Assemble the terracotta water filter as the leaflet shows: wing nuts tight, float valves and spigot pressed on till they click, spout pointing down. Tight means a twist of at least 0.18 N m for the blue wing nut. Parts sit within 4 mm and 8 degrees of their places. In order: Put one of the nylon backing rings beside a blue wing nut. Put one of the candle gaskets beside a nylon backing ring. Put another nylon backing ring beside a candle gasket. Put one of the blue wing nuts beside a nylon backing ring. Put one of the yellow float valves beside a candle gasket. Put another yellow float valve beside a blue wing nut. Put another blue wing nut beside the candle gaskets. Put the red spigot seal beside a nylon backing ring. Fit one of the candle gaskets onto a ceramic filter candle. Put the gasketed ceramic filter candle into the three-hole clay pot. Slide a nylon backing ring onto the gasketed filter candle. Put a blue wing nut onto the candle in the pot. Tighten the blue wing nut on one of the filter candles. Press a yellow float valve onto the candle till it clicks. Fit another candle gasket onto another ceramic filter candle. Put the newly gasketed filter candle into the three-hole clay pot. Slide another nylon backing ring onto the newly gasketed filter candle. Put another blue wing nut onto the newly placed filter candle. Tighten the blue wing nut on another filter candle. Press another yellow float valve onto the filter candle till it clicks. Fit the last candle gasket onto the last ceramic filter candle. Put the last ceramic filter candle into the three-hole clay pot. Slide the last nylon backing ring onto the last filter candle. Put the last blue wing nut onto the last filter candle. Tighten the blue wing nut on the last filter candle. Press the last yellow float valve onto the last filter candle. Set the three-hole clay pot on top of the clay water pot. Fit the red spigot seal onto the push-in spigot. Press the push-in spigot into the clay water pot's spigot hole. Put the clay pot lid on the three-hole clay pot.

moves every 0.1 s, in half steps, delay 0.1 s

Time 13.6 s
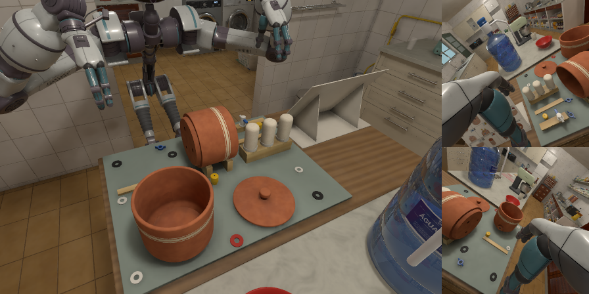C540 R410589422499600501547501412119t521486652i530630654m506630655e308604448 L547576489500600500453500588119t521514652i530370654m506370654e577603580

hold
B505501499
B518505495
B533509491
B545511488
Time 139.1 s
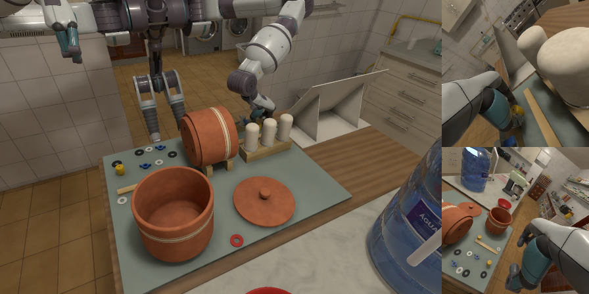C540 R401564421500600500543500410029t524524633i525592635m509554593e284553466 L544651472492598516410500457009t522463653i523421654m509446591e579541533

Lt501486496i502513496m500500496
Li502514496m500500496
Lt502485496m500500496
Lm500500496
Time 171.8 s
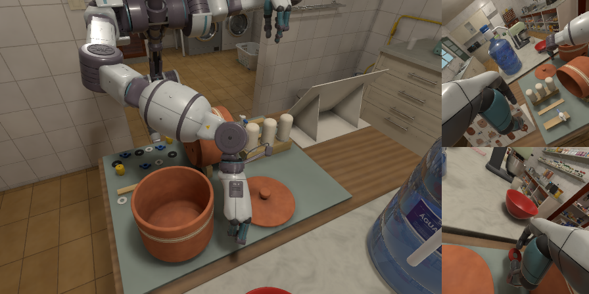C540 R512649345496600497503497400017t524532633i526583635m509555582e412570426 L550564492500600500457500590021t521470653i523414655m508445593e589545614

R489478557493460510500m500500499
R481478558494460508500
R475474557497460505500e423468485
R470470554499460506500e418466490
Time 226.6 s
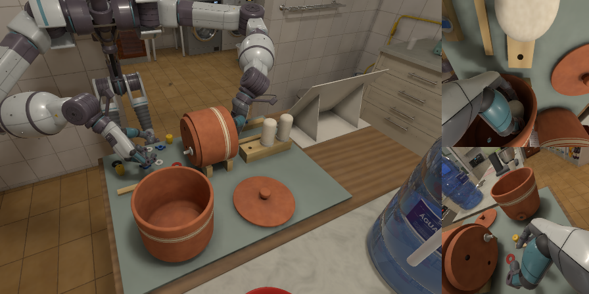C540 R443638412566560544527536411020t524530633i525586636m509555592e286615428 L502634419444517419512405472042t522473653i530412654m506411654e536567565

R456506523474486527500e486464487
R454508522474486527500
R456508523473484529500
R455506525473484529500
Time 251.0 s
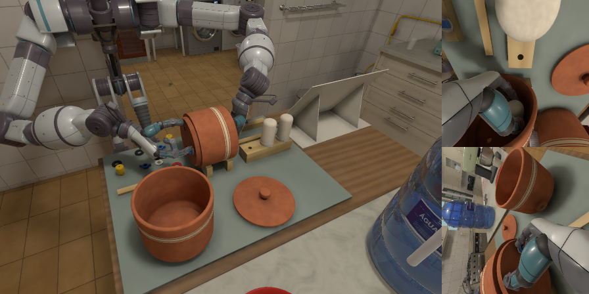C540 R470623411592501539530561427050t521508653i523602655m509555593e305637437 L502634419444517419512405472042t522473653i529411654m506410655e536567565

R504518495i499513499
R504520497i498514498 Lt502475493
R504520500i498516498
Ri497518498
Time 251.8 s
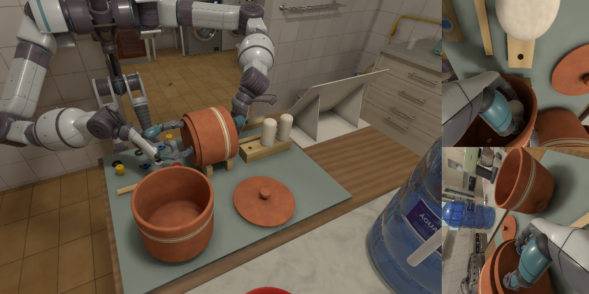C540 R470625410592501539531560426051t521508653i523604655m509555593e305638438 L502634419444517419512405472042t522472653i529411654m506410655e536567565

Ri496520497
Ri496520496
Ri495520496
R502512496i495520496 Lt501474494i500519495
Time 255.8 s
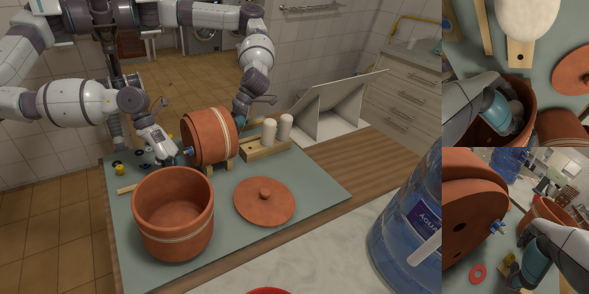C540 R459647395500600500565500424025t524527633i525589635m509554593e325591413 L502634419444517419512405472042t521472653i529411654m506410655e536567565

R501512503
R501526503
R501534503
R500528500
R500526500
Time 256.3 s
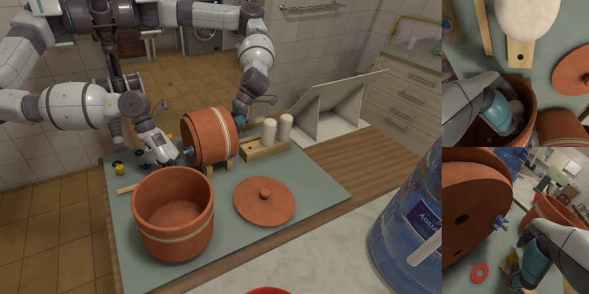C540 R459651395500600500565500424025t524527633i525589635m509554593e325594414 L502634419444517419512405472042t521472653i529411654m506410655e536567565

R500526500
R500526500
R500522500
hold
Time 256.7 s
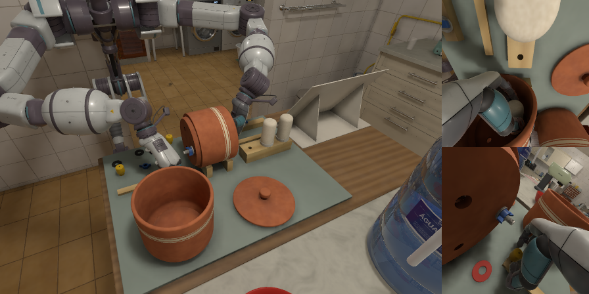C540 R459657395500600500565500424025t524527633i525589635m509554593e326597415 L502634419444517419512405472042t521472653i529411654m506410655e536567565

hold
R499502502
hold
Rt500502500i500498500
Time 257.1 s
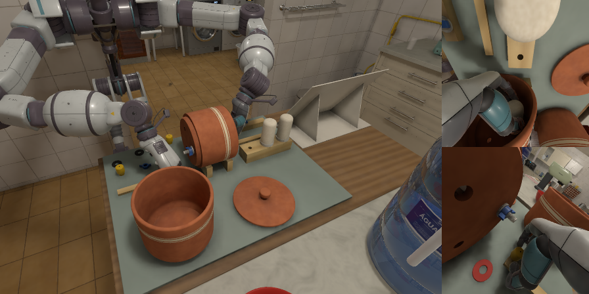C540 R459658395500600500565500424025t524527633i525589635m509554592e325598415 L502634419444517419512405472042t521472653i529411654m506410655e536567565

Rt500505500i500495500
hold
Rt500504500i501495500
Ri501495500
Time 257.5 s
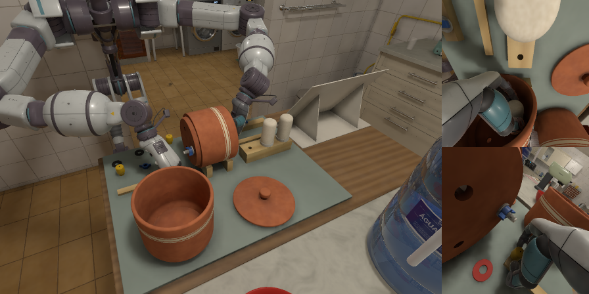C540 R459658395500600500565500424019t524530633i525585635m509554592e325598415 L502634419444517419512405472042t521472653i529411654m506410655e536567565

Ri501495500
Rt500502500i500495500
Rt500503500i500495500
Rt500504500i500501500
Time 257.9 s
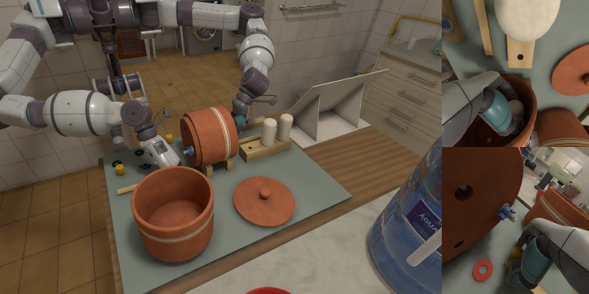C540 R459658395500600500565500424014t524533633i526580635m509554592e325598415 L502634419444517419512405472042t521472653i529411654m506410655e536567565

Rt500504500i500501500
Rt500501499i501496498
Rt501507497i502489496m500500497
Rt501513494i503483492m500500496
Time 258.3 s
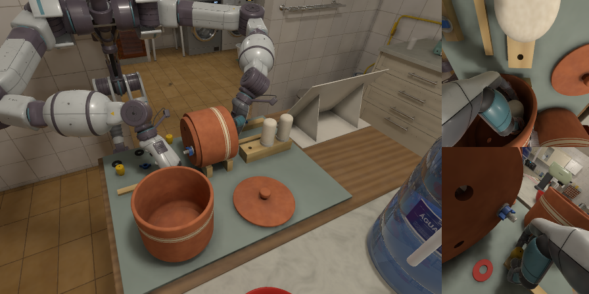C540 R459658395500600500565500424011t524536633i526580636m509554592e325598415 L502634419444517419512405472042t521472653i529411654m506410655e536567565

Rt502515494i503483492
Rt502516494i503483492m500500496
Rm500500496
Rm500500496
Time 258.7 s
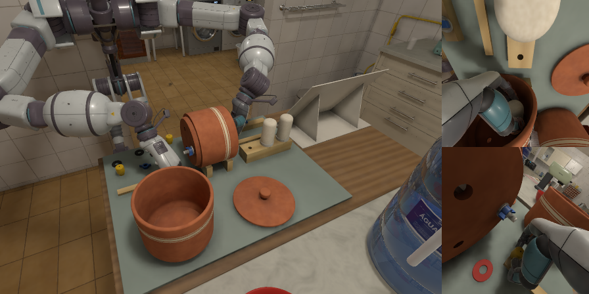C540 R459658395500600500565500424009t524537633i526578635m509554588e325598415 L502634419444517419512405472042t521472653i529411654m506410655e536567565

Rm500500496
hold
R499498502m500500496
R499490502
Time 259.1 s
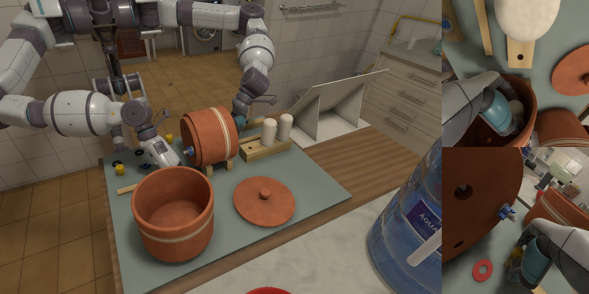C540 R459658395500600500565500424009t524537633i526578635m509554583e325598415 L502634419444517419512405472042t521472653i529411654m506410655e536567565

R499478502e500484496
R500458500m500501498e499474493
R499444502503502499500e497470492
R497448501512508493500
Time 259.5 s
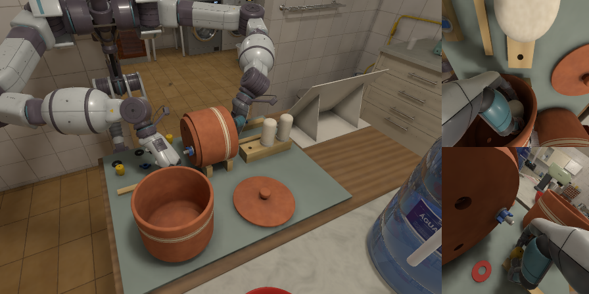C540 R459654395500600500565500424009t524537633i527578635m509555580e325595414 L502634419444517419512405472042t521472653i529411654m506410655e536567565

R495464502522512486500
R494480499527516480500
R494488499528518478500
R493494501530518479500
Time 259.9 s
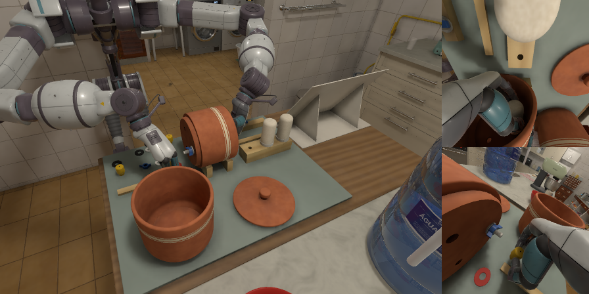C540 R459646396509599512559504419010t524537633i527578636m509555579e322594414 L502634419444517419512405472042t521472653i529411654m506410655e536567565

R494492504529518481500
R493494501529518481500e468520507
R494494504528518478500
R492494503528518478500
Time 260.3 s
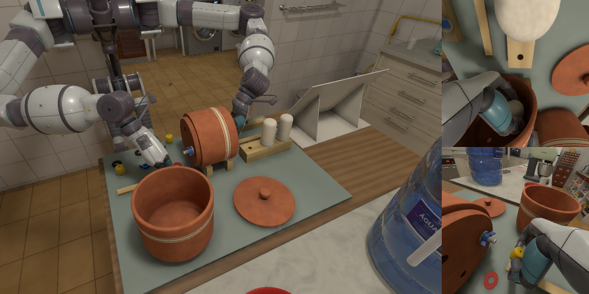C540 R458644397525592530549514414010t524537633i527578636m509555579e316600416 L502634419444517419512405472042t521472653i529411654m506410655e536567565

R492494503530516479500
R494494504530516479500
R494496504529518481500
R494496504527518480500
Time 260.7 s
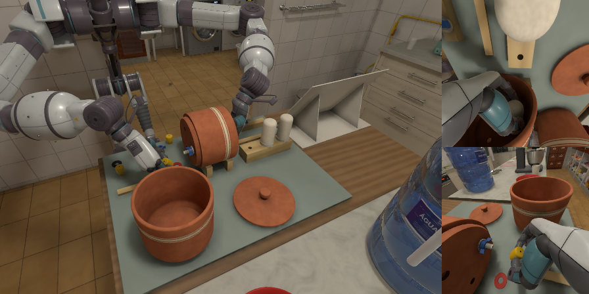C540 R458642398543579543542525413010t524537633i527578636m509555579e309606418 L502634419444517419512405472042t521472653i529411654m506410655e536568565

R494498504528518478500e470528517
R494500504530516479500
R494496504530518479500
R494500504529518481500
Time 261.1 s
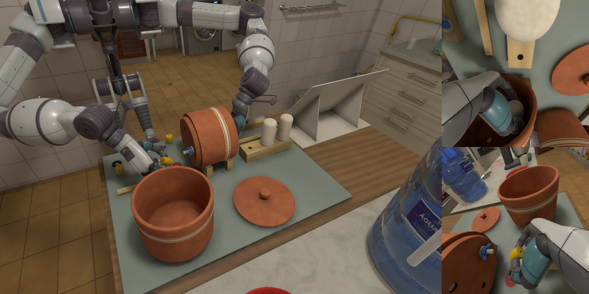C540 R457641399559562551535538414010t524537633i527578636m509555579e304611422 L502634419444517419512405472042t521472653i529411654m506410655e536567565

R495498506527518480500
R496498505528516478500
R495498506530516479500
R495498506530518479500
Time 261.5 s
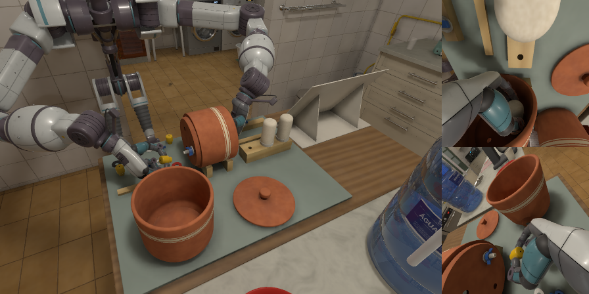C540 R457640401573542554531550419010t524537633i527578636m509555579e299619426 L502634419444517419512405472042t521472653i529411654m506410655e536567565

R494500508529518481500
R496500509528518478500
R497498507528518478500e481532526
R500500509527516480500
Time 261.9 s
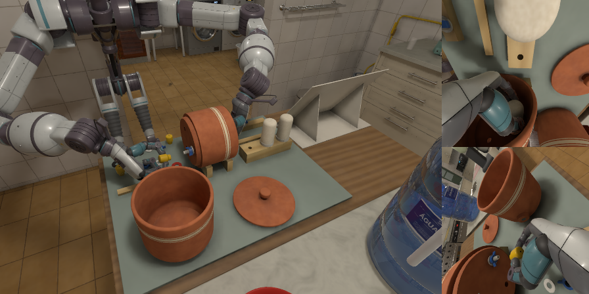C540 R457638402584520550529562427010t524537633i527578636m509555579e295626432 L502634419444517419512405472042t521472653i529411654m506410655e536567565

R506496510524514482500
R521500517517510488500
R529498518510506494500
R523500513
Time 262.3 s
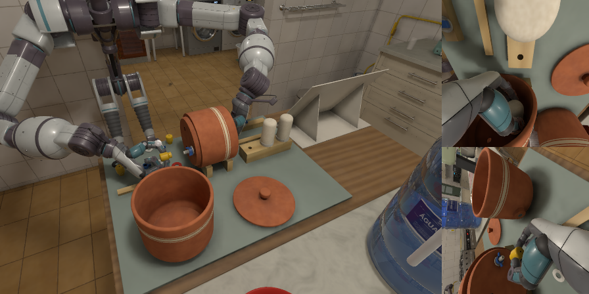C540 R458637403590502543530570435010t524537633i527578636m509555579e294632436 L502634419444517419512405472042t521472653i529411654m506410655e536567565

hold
R500500500
hold
hold
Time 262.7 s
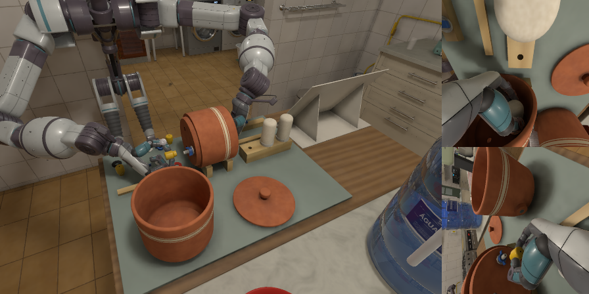C540 R461637405591500542530571436010t524537633i527578636m509555579e296634437 L502634419444517419512405472042t521472653i529411654m506410655e536567565

R504498500
R508498497497500501500
R511496496
R511496496499500502500
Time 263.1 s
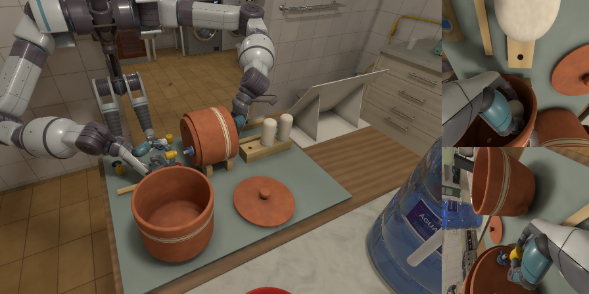C540 R462637405591501543530571436010t524537633i527578636m509555579e297634436 L502634419444517419512405472042t521472653i529411654m506410655e536567565

R510496498
R510496498
R510496498499502502500
R511496496
